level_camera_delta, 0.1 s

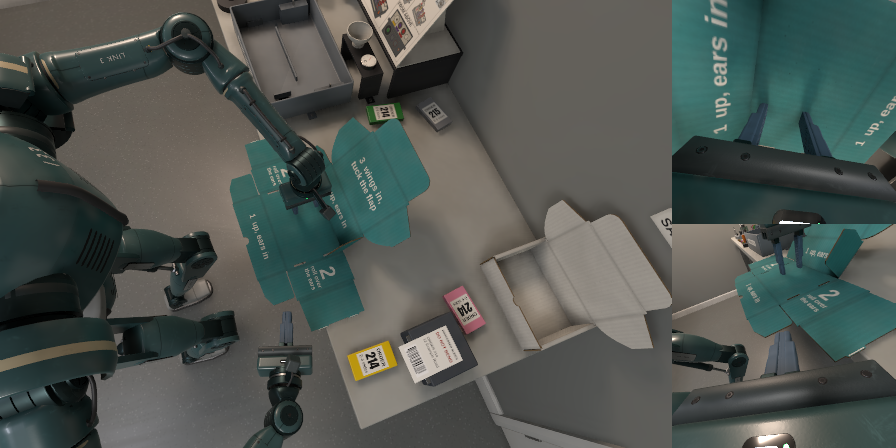R -52 864 92, -3 35 94, 100 -1 3, 0. L -19 867 369, -2 100 2, -92 -1 -39, 45. Base. Camera 1682, 6 94 35, 100 -7 0

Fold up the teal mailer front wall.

R473536508516497500500 L500511500500500501501 B500500500
